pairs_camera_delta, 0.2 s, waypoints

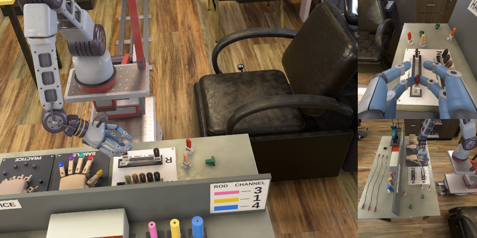R -181 90 1328, 81 37 45, 10 67 -73, 24, tips 18 -20 147, 18 20 146, -18 9 144, -18 -10 144. Camera 1077, -5 -72 -69

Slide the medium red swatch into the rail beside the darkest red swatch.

position x=-12 y=+10 z=+13 rotation rx=-0.2 ry=-2.0 rz=-1.8 grip=+1 thumb thumb_x=+0 thumb_y=+0 thumb_z=+0 index index_x=+0 index_y=+0 index_z=+0 middle middle_x=+0 middle_y=-9 middle_z=-4 ring ring_x=+0 ring_y=+9 ring_z=-4
